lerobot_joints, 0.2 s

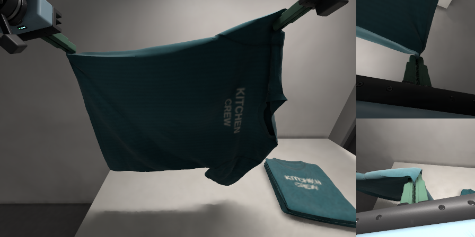R joints 129 41 -67 73 -92 81 -164, 563 -260 1519, 77 33 -54, 38 -92 -2, 3. L joints 123 48 -67 87 -103 82 40, 561 294 1464, 83 -17 -54, 8 98 -17, 3. Torso joints 514. Base. Head 0 26. Camera 109 0 1471, 90 0 -43, 0 -100 0
{"right_j1.pos": 129.0, "right_j2.pos": 41.0, "right_j3.pos": -67.2, "right_j4.pos": 73.0, "right_j5.pos": -92.0, "right_j6.pos": 81.5, "right_j7.pos": -164.4, "right_grip.pos": 3, "left_j1.pos": 122.9, "left_j2.pos": 48.3, "left_j3.pos": -66.6, "left_j4.pos": 87.5, "left_j5.pos": -102.9, "left_j6.pos": 81.8, "left_j7.pos": 40.2, "left_grip.pos": 3, "t1.pos": 513.9, "forward.pos": 0.0, "left.pos": 0.0, "turn_left.pos": 0.0, "pan.pos": 0.0, "tilt.pos": 25.8}

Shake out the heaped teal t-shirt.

{"right_j1.pos": 128.7, "right_j2.pos": 40.3, "right_j3.pos": -67.4, "right_j4.pos": 71.6, "right_j5.pos": -92.2, "right_j6.pos": 81.1, "right_j7.pos": -165.2, "right_grip.pos": 5, "left_j1.pos": 122.5, "left_j2.pos": 47.7, "left_j3.pos": -66.9, "left_j4.pos": 86.2, "left_j5.pos": -103.1, "left_j6.pos": 81.4, "left_j7.pos": 39.6, "left_grip.pos": 0, "t1.pos": 514.0, "forward.pos": 8.9, "left.pos": 0.0, "turn_left.pos": 0.0, "pan.pos": 0.0, "tilt.pos": 25.8}
